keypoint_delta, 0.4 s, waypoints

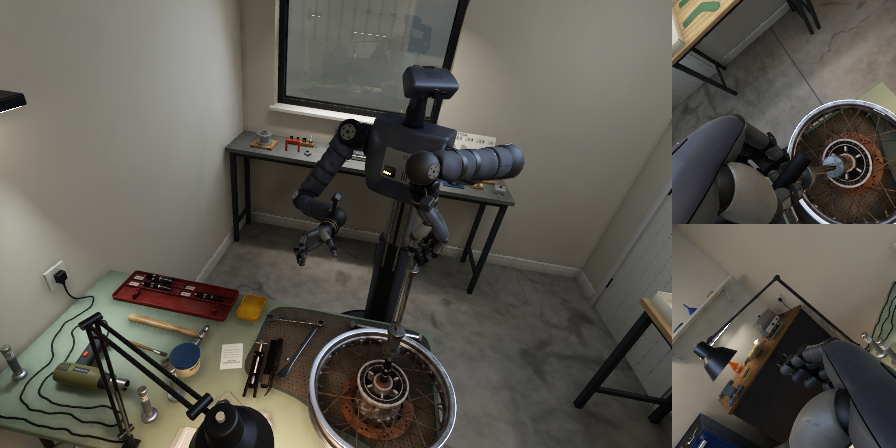R 21 678 874, 25 9 -96, -97 2 -25, 78, tips 15 0 124, 21 93 126, 4 93 125, -12 94 122, -28 95 107. L 251 531 717, -33 94 4, -94 -33 12, 7, tips 18 -37 123, 20 -61 125, 3 -57 125, -12 -54 121, -27 -56 109. Base. Camera 1157, 6 54 84, 99 -11 0

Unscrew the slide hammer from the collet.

R501500501504499501495499499t500499500i500500500m500500500r500500500l500500500 L502498501505502500493498502t501500500i500501500m500501500r500500501l500499500 B500500500
